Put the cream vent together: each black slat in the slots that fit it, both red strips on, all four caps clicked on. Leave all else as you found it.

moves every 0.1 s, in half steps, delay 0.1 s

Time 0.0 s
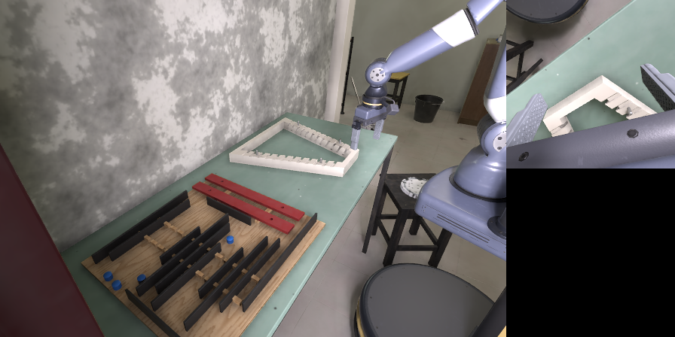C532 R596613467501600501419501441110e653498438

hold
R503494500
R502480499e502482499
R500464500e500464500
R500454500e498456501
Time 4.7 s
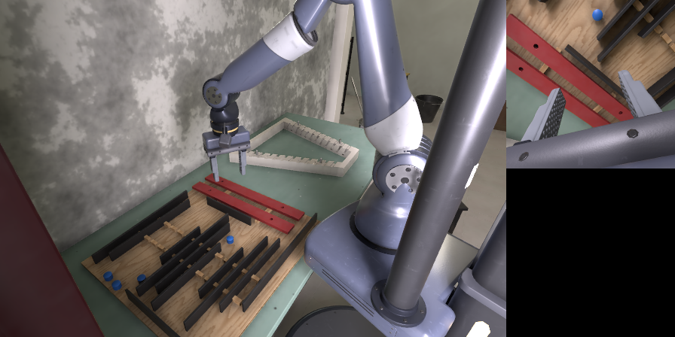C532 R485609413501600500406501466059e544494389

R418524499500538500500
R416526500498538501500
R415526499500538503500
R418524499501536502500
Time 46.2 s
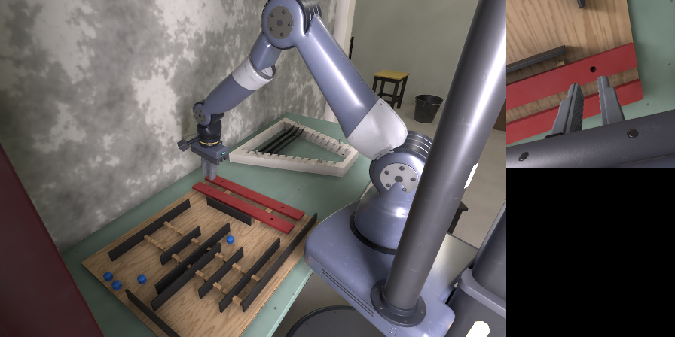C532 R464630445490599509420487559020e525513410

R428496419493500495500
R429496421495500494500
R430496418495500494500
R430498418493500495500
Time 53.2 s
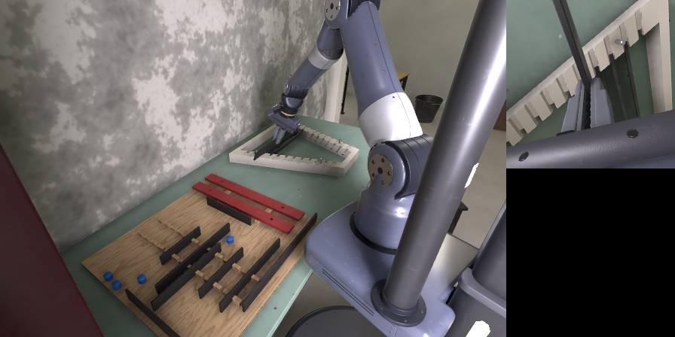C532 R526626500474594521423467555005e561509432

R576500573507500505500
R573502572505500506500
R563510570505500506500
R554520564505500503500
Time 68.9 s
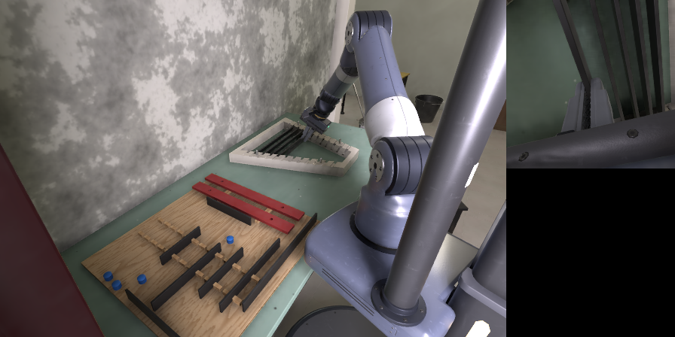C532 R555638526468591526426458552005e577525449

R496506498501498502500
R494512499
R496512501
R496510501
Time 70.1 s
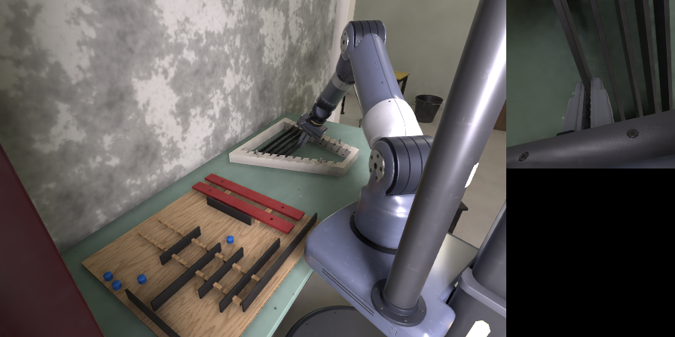C532 R551646527466591525426458552005e576530453

R494512502
R498506501
hold
hold
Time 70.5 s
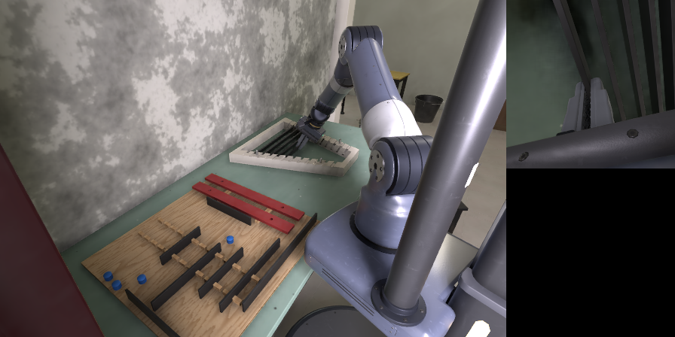C532 R550648528465591524426458552005e575533455

R499498498500500500510
R499498498500500500507
hold
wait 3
R508484494
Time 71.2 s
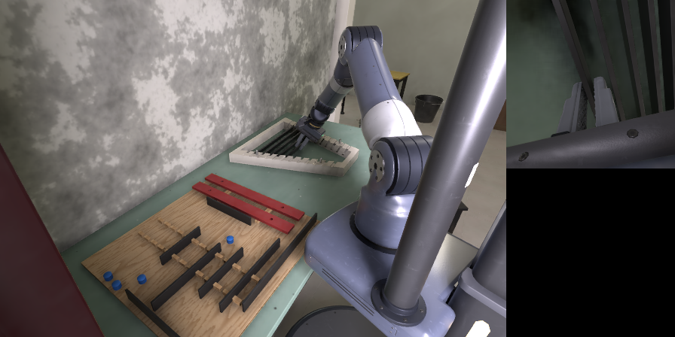C532 R550648528465591524426458552012e575534455

R514468489
R516450482
R514442473500500500508
R501444453499500498500
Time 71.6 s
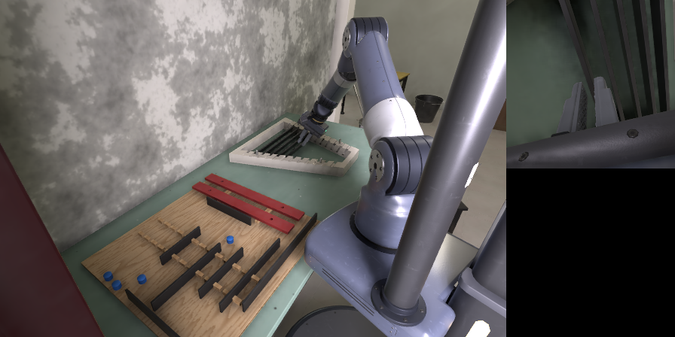C532 R553641525465591524426458552012e576528452

R483456434496500495500
R465470421495500494500
R454484414495500494500
R446494410495500494500
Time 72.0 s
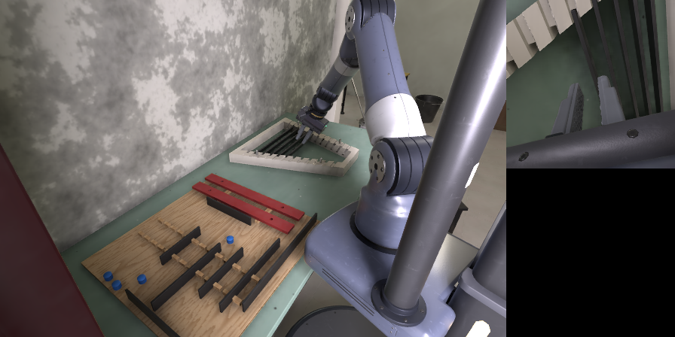C532 R548632511468592522424462553020e574516443

R444496407495500494500
R442498405494500492500
R445498406494502492500
R448498406495502494500
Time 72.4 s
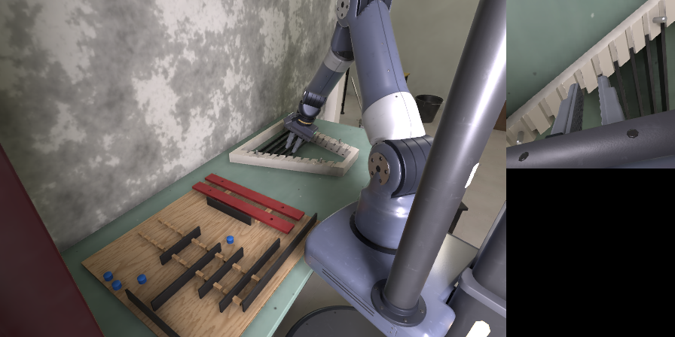C532 R536632491474595519423468554020e566508433

R448496403495500494500
R450496402492500493500
R451498403492500493500
R451498401495500494500
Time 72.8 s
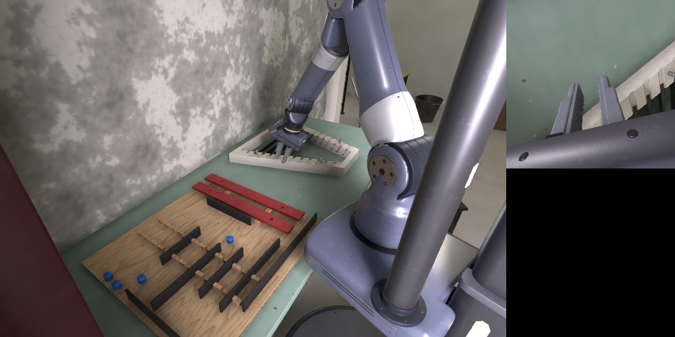C532 R525631470479597515422474556020e558502423

R454498401495500494500
R457496398494500492500
R460496399494500492500
R463498399493500495500
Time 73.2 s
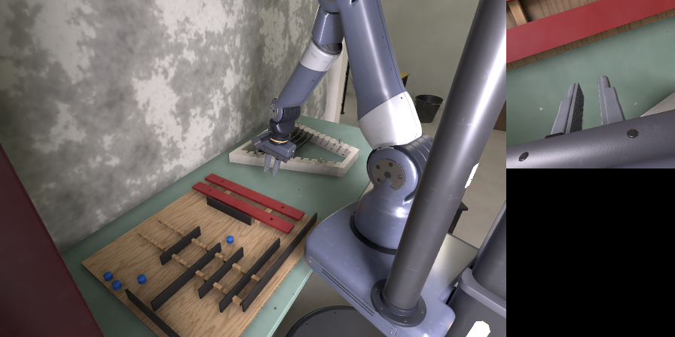C532 R515630449484598512420480557020e551499412

R465498398493502495500
R469496394495502494500
R471496393495500494500
R476498393493500495500
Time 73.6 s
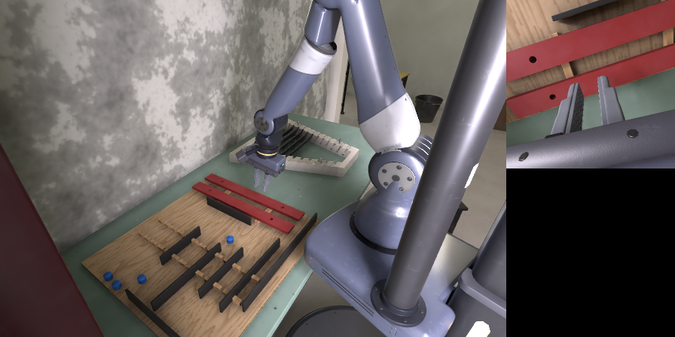C532 R508630427489599509420486558020e546496401

R479498394492500493500
R484496393493502495500
R488496389493502495500
R495496391495500494500
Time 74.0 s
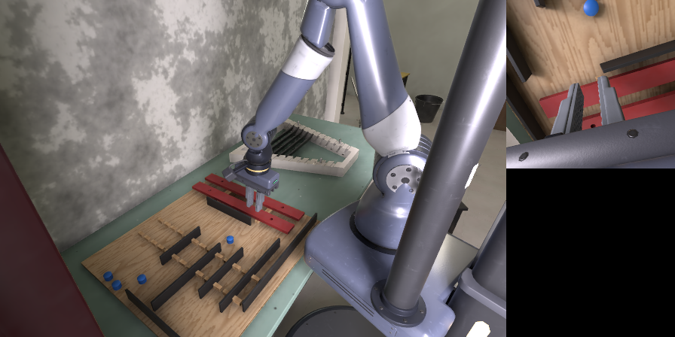C532 R503629404493600506419491559020e542495389

R500498390495500494500
R505500391493500495500
R510506397493502495500
R509524418495502497500
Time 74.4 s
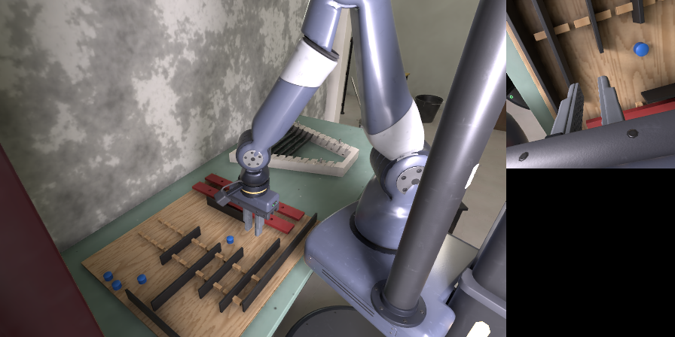C532 R503629380498600503419497559020e541494378

R507542441495500497500
R503542469
R503534490
R503518500
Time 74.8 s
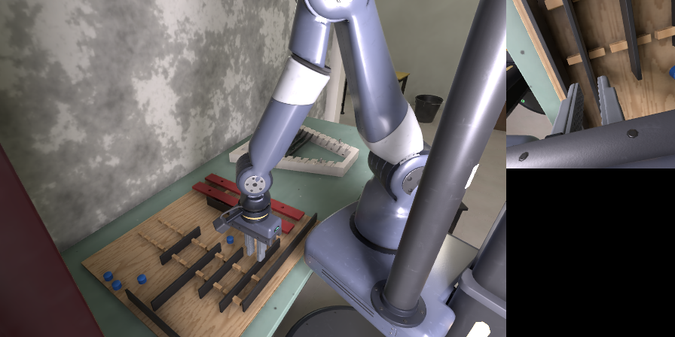C532 R504637369500600501419499559020e534498371

hold
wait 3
R501500502
hold
R500500503
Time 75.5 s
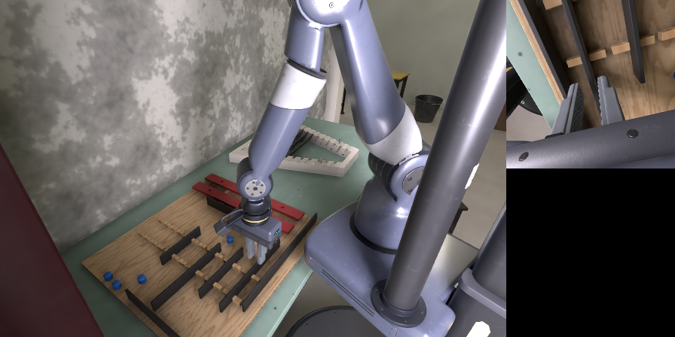C532 R505639370500600500419500559020e531499371

hold
hold
hold
R504510502
R507522502500502500500
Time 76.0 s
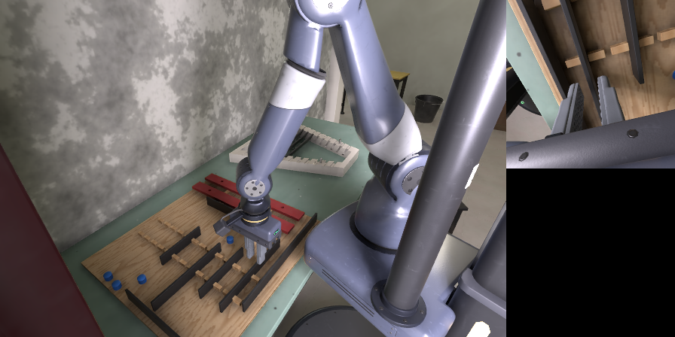C532 R504639370500600500419500559020e531499372

R504528502
R501530502
R500526500
R503520500
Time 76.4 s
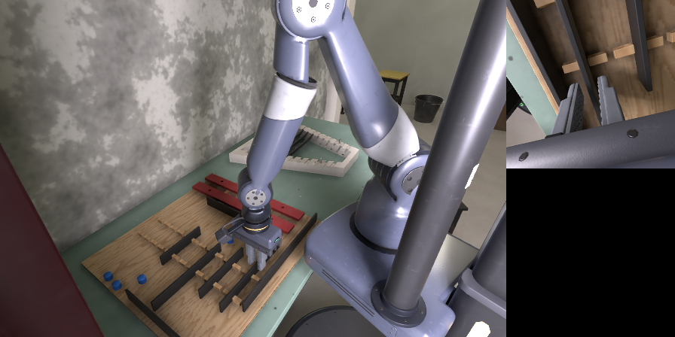C532 R505646370500600500420500560020e524504371

R503510500
hold
R501500502
R501500502500500500480
hold
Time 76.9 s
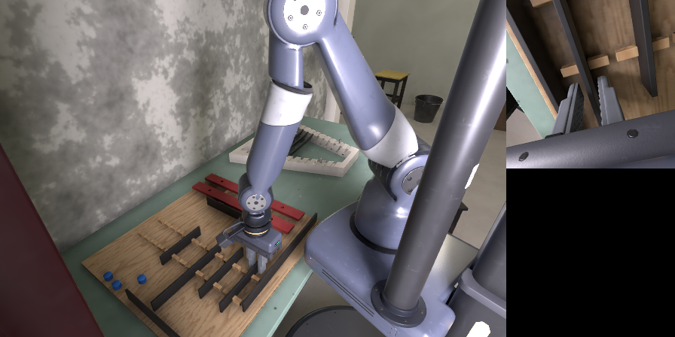C532 R505648370500600500420500560020e523506371

hold
hold
hold
hold
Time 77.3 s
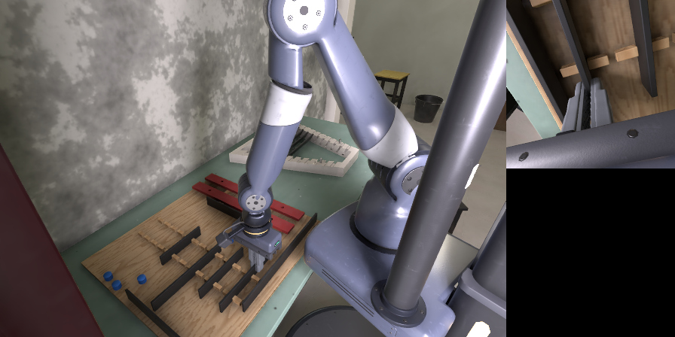C532 R505648370500600500420500560005e523506371

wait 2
R501482502
R500464500
R503446500
R502434503
R501426520501500502500
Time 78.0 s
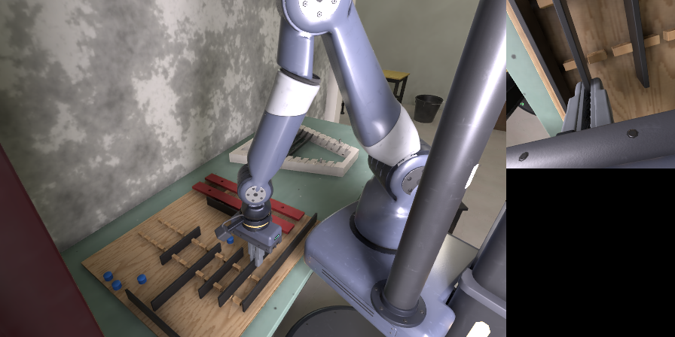C532 R505641370500600500420500560005e529501372

R498432540
R495452568502500503500
R490474593504500505500
R492490606505500503500
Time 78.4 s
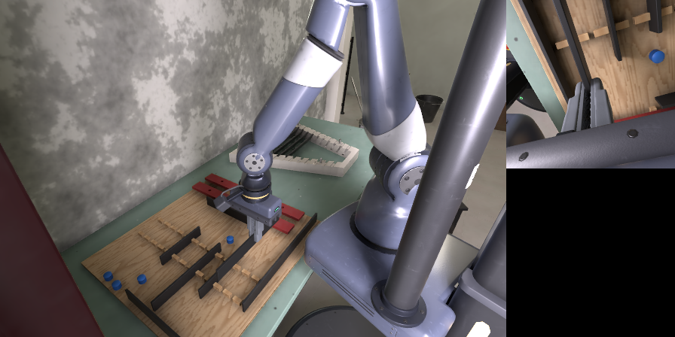C532 R504627378498600501420498560005e543493376

R500498612507500505500
R507500612507500505500
R512500611505500506500
R519500610506498508500
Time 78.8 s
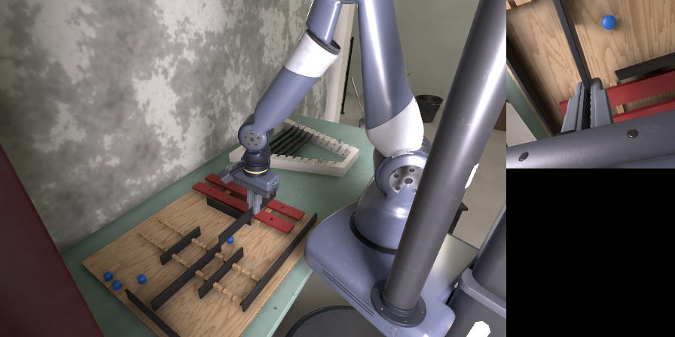C532 R504626401495600504420494560005e545493386

R524500611508498507500
R529498610508500507500
R534498606507500505500
R538500605507500505500
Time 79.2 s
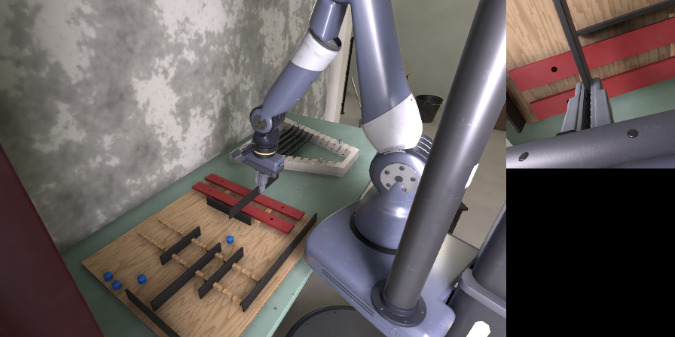C532 R508626425490599508420487559005e549494396

R542500604508500507500
R547500603506500508500
R550500601506500508500
R553500601508500507500
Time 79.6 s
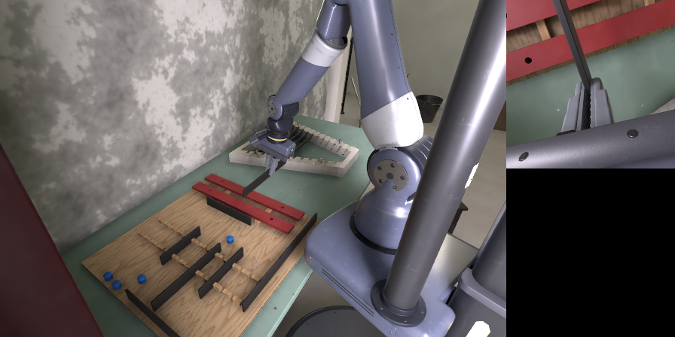C532 R517626447485598511421481558005e554495406

R554498597508500507500
R556498596507500505500
R559498593507500505500
R561498592508500507500
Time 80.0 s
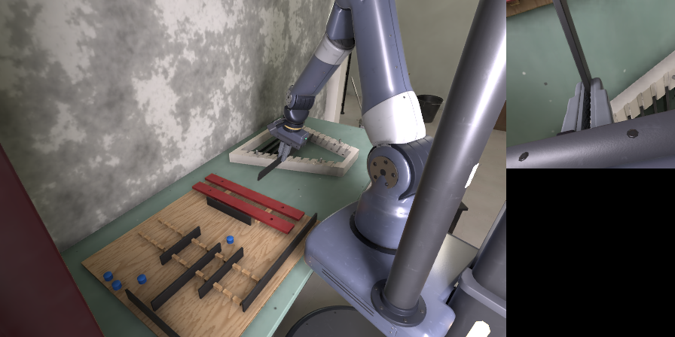C532 R528626468480597516422475557005e560498416

R561498589506500508500
R563498588505500506500
R567498587507500505500
R569496586508500507500
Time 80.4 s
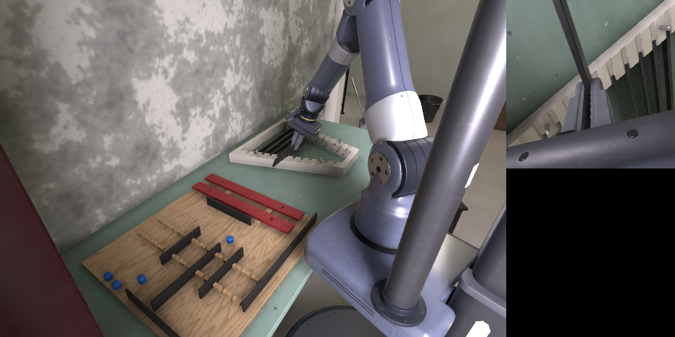C532 R541626488476595519423469556005e568502426

R567496584508500507500
R566500583507500505500
R562504581505500506500
R555510576505500506500
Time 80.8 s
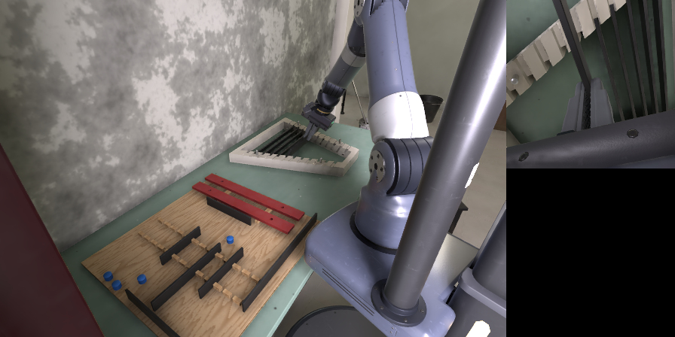C532 R555626506471593524424463554005e576508435

R545520569505500503500
R524534555504500502500
R504544540502500503500
R493542523
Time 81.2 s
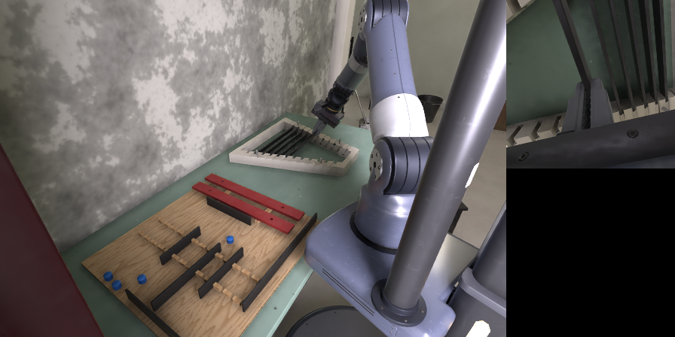C532 R565631521468591526426459553005e582518445

R490530510
R493516501
hold
hold
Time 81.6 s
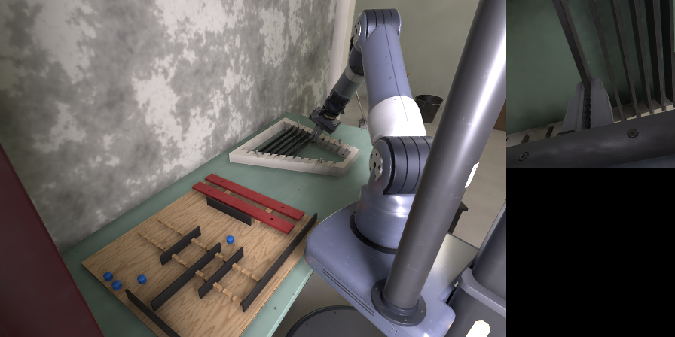C532 R563638525467591526426458553005e582524449

hold
R500498500
hold
R496502498502500499500
R493508498
R493512501
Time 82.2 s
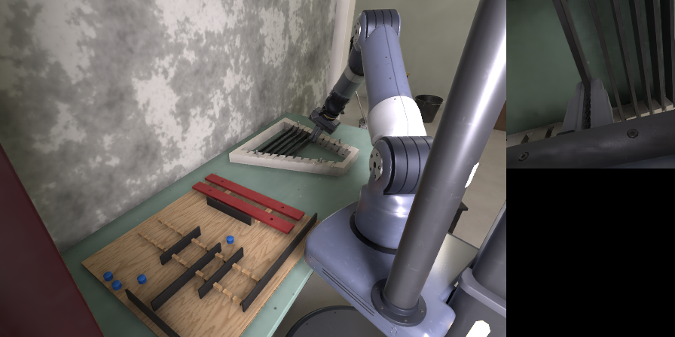C532 R563638525468591527426458553005e582524449

R496512501
R496508501500498500500
R496506498
R496506498
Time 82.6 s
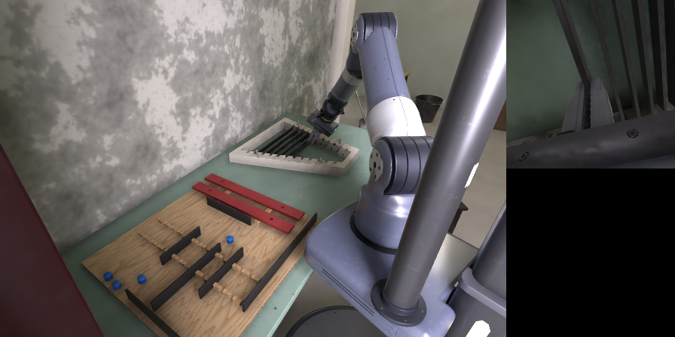C532 R561641525468591527426458552005e581526450

R494510499
R494512502
R494516505498500501500
R492520506497498502500
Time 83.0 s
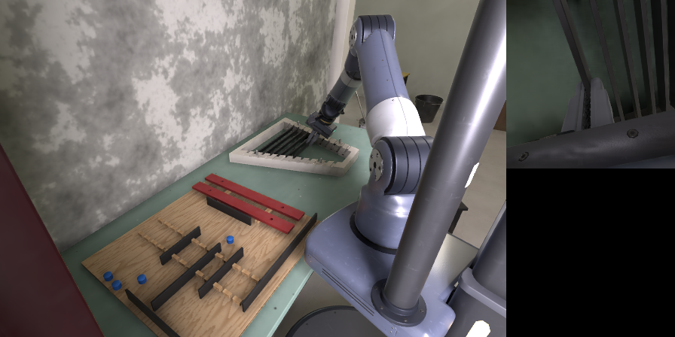C532 R561643525468591527426458552005e580527451

R492520506497498502500
R492516503
R496510501
hold
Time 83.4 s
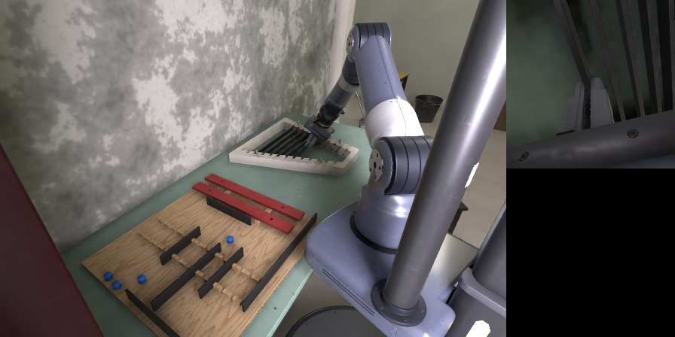C532 R559648527466591524426459552005e580532454

hold
R500498500
hold
R500498500500498500510
R499498498501498502507
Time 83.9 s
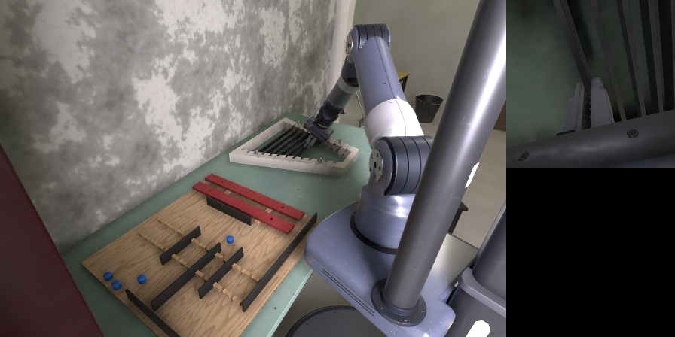C532 R559648527466591524425459552005e579533454

hold
hold
R502498499
hold
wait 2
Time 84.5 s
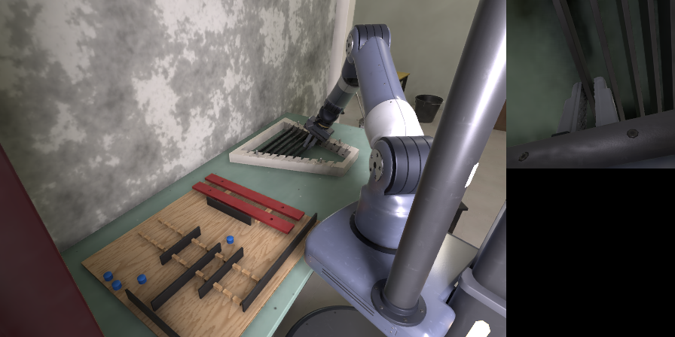C532 R559648527466591524425458552012e580533454

hold
hold
R499498496
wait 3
R506484495
R513466490
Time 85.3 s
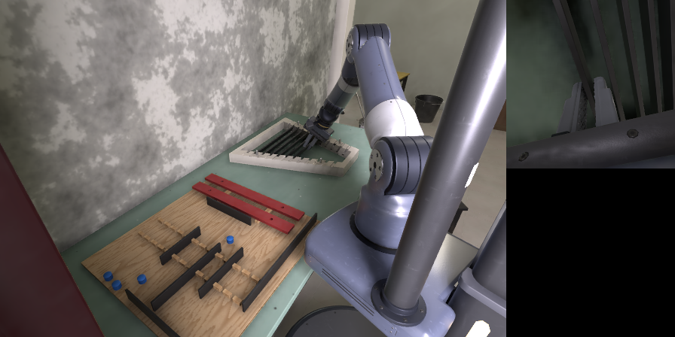C532 R558648527466591524425458552012e580532454

R516450482
R515442470499500498508
R501446453498500497500
R483458434498502497500
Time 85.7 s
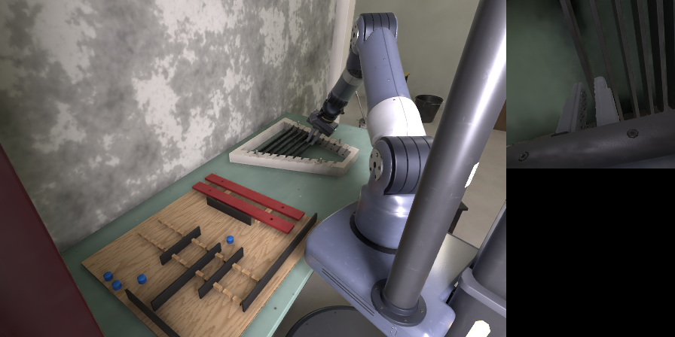C532 R561637522466591524425459552020e581521447

R465472421496502495500
R454484417496500495500
R446492413496500495500
R442496408493500495500
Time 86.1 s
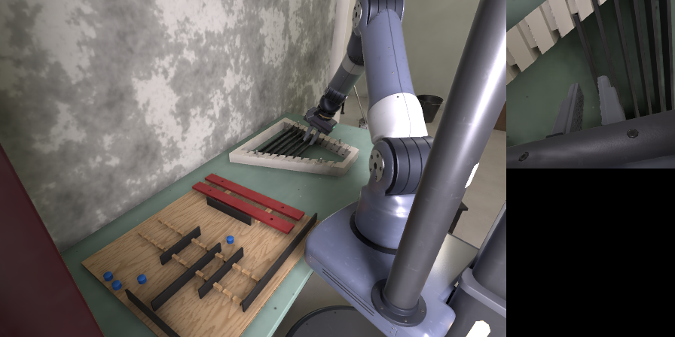C532 R555632508469592523424462553020e577513440

R442498408493500495500
R442498408495500494500
R442498408495500494500
R442498408495500494500
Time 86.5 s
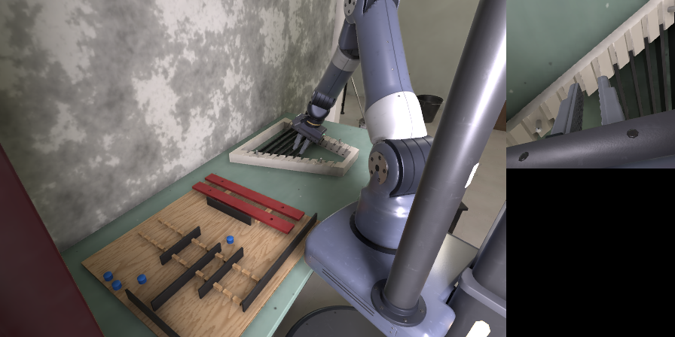C532 R542632488473594519423467555020e568505430

R442498408496502495500
R442498408496502495500
R441498407493500495500
R442498408493500495500
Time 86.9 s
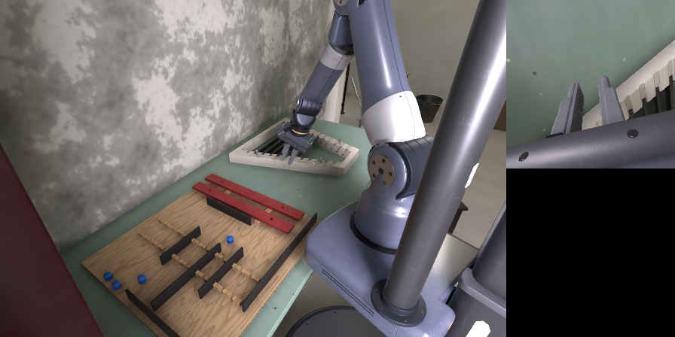C532 R530631468478596517422472556020e560500421

R443498410495500494500
R443498410495500494500
R442498408495502494500
R442498408495502497500
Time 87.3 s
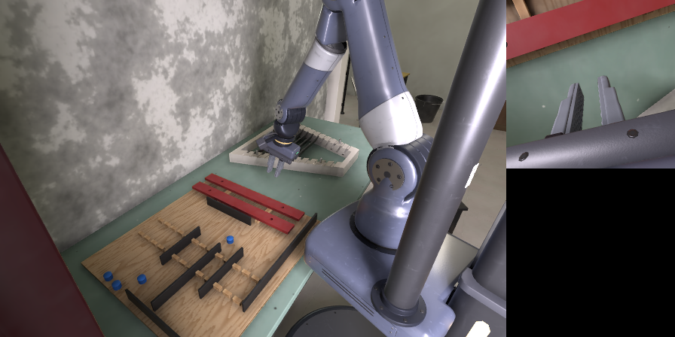C532 R517631449482597514421477557020e552498411

R442496408495502497500
R442496408493502495500
R442498408493500495500
R443498410495500494500
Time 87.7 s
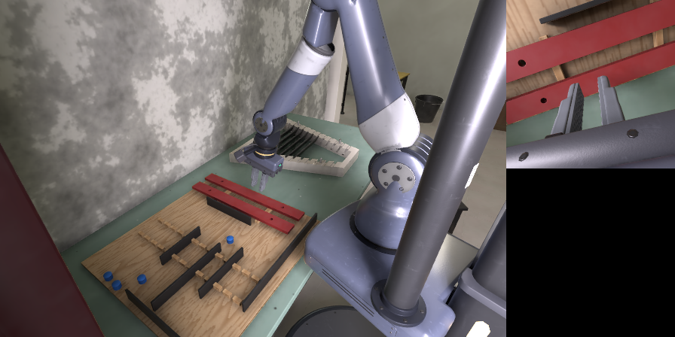C532 R504630429486598511421482558020e544497400

R443496410495502494500
R443496410495502497500
R442498408495500497500
R442498408493500495500
